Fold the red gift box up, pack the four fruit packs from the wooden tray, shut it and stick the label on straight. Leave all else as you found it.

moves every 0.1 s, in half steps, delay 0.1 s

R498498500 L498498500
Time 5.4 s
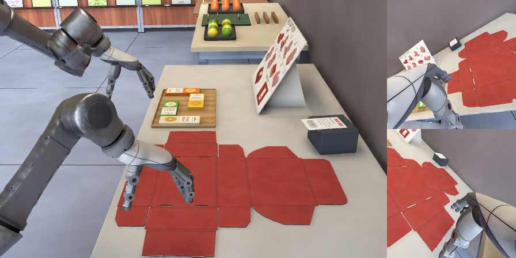C525 R475626435500600500596500528104t509490633i525612635m507613635r489613631e393624382 L448610540500600500404500472104t509510633i525388635m506387635r489387631e393600605

R498492500 L498494500
R498478500e504482500 L498480500e500482500
R498462500e502464502 L498462502e500464502
R498452500e502454502 L498450502e500452502
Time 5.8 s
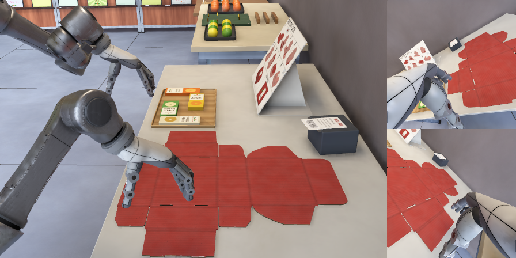C525 R475620434500600500596500528104t509490633i525612635m507613635r489613631e394620382 L449605540500600500404500472104t509510633i525388635m506387635r489387631e393597605

R496456502e502456502 L496454500e498456502
R498466502e498462502 L498466500e496462502
R498482500 L498482500
R498494500
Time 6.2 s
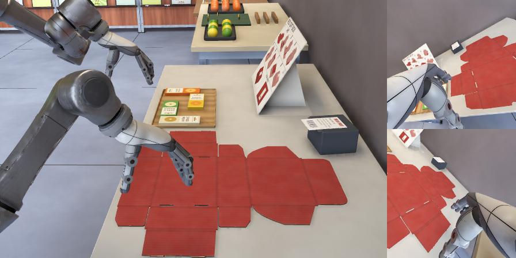C525 R475615435500600500596500528104t509490633i525612635m507613635r489613631e393613383 L448599540500600500404500472104t509510633i525388635m506387635r489387631e393589605

hold
hold
hold
B500501499
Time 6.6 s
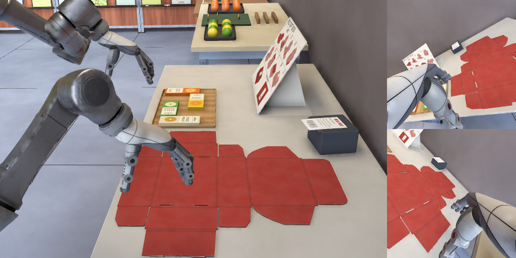C525 R475615435500600500596500528104t509490633i525612635m507613635r489613631e393613383 L448599540500600500404500472104t509510633i525388635m506387635r489387631e393589605

B502505491
B505513475
B509521457
B512529443
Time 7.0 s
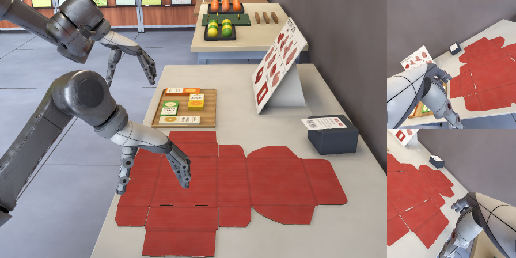C525 R471615429500600500598500520104t509490633i525612635m507613635r489613631e387613384 L453599537500600500402500480104t509510633i525388635m506387635r489387631e401589607

B514533435
B515535432
B515533435
L498498498 B512528443
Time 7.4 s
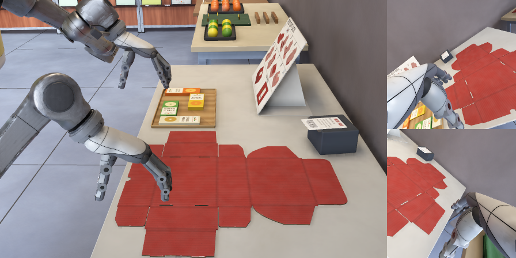C525 R462615423500600500600500503104t509490633i525612635m507613635r489613631e370613392 L463599531500600500400500497104t509510633i525388635m507387635r489387631e425589608

B509521457
B505512476
hold
hold
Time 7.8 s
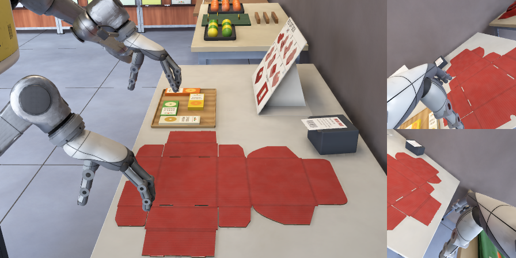C525 R457615419500600500600500495104t509490633i525612635m507613635r489613631e363613396 L467599527500600500400500505104t509510633i525388635m506387635r489387631e436589607

hold
hold
hold
E502499
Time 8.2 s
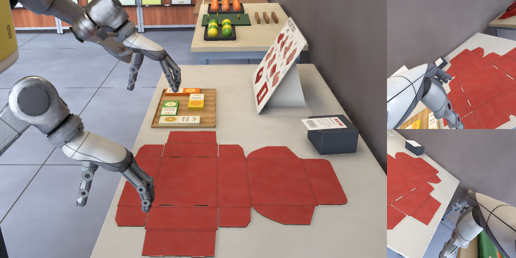C525 R457615419500600500600500495104t509490633i525612635m507613635r489613631e363613396 L467599527500600500400500505104t509510633i525388635m506387635r489387631e436589607

E517492
E541482
E561473
E562473
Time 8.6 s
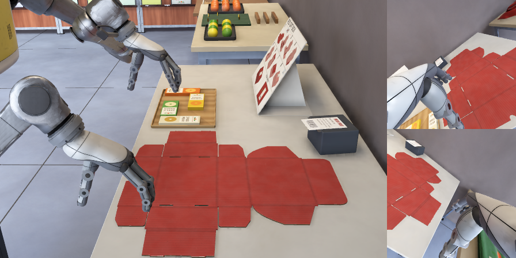C525 R457615419500600500600500495104t509490633i525612635m507613635r489613631e363613396 L467599527500600500400500505104t509510633i525388635m506387635r489387631e436589607

hold
hold
hold
hold
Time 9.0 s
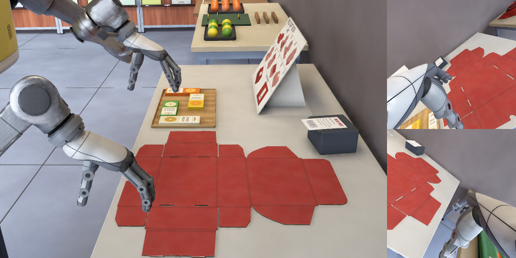C525 R457615419500600500600500495104t509490633i525612635m507613635r489613631e363613396 L467599527500600500400500505104t509510633i525388635m506387635r489387631e436589607

hold
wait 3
L498502504502504502500
L501506510506510506500e496500508
L505512518511518511500e493500512
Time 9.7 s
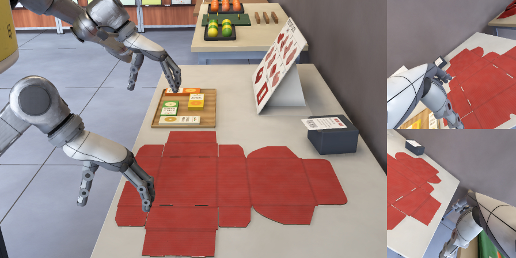C525 R457615419500600500600500495104t509490633i525612635m507613635r489613631e363613396 L467600528498600502400498508104t509510633i525388635m507387635r489387631e436589608

L505518526515528515500e487498521
L508524534517538519500e483496529
L508526540515546523500e480496533
L508524546513554525500e478496537
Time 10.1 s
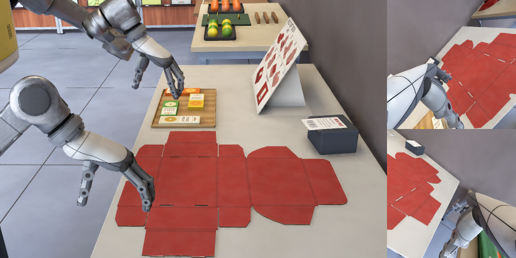C525 R457615419500600500600500495104t509490633i525612635m507613635r489613631e363613396 L469606536485597517409480536104t509510633i525388635m506387635r489387631e433589613

L509518552507560526500e474492541
L511512556501564524500e472490544
L511508556493568520500e470490544
L511502554487568515500e468490544
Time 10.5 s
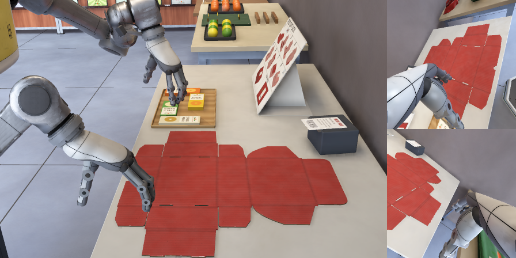C525 R457615419500600500600500495104t509490633i525612635m507613635r489613631e363613396 L471608547480595526439467572104t509510633i525388635m506387635r489387631e427587621

L511494552480564507500e468488542
L512484547474560501500e470486542
L512478541472554495500e472486538
L514476535472548491500
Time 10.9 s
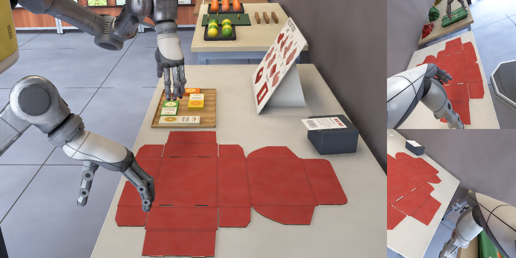C525 R457615419500600500600500495104t509490633i525612635m507613635r489613631e363613396 L474606555487598517471480594104t509510633i525388635m506387635r489387631e421584630

L514474529473538487500
L511476523475530487500
L507478518479522489500
L505484512488514493500e493492510
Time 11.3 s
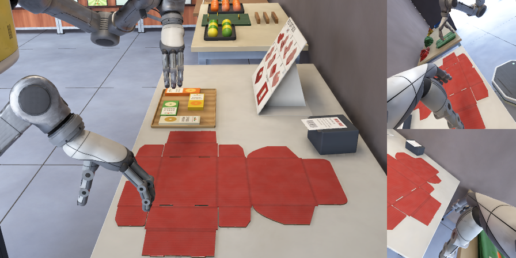C525 R457615419500600500600500495104t509490633i525612635m507613635r489613631e363613396 L477601559498600501493499600104t509510633i525388635m506387635r489387631e416582635

L502492506494508496500e498492506
hold
L498498500
hold
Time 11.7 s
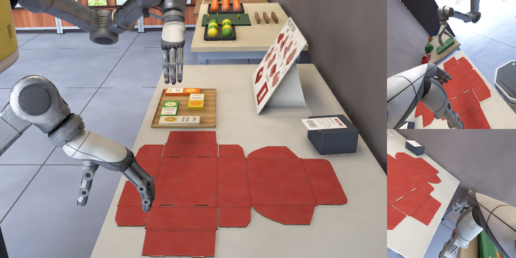C525 R457615419500600500600500495104t509490633i525612635m507613635r489613631e363613396 L477600560500600498496502600104t509510633i525388635m506387635r489387631e416581636

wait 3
L496498498
L496496498
hold
hold
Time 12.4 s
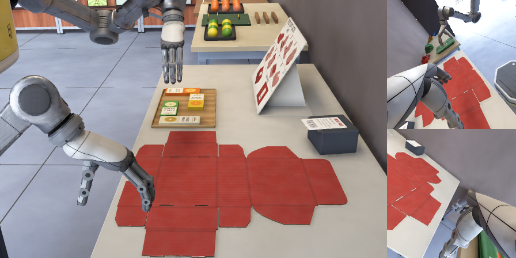C525 R457615419500600500600500495104t509490633i525612635m507613635r489613631e363613396 L477600560500600498496502600104t509510633i525388635m506387635r489387631e416581636

hold
R498498500500498500500
R504500506500490502500
R513502517498476504500
R522502529496460506500
R530500540496442506500
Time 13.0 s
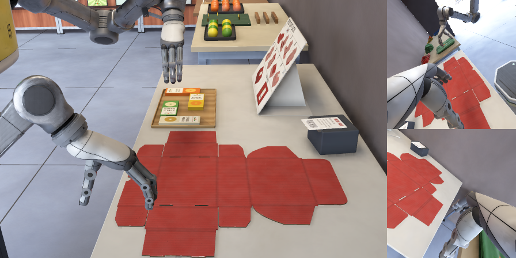C525 R460615422497600498599503511104t509490633i525612635m506613635r489613631e367611393 L477600560500600498496502600104t509510633i525388635m506387635r489387631e416581636

R532498546496428506500
R533494550498418506500
R529486549502414504500
R524476545506414502500e574434452
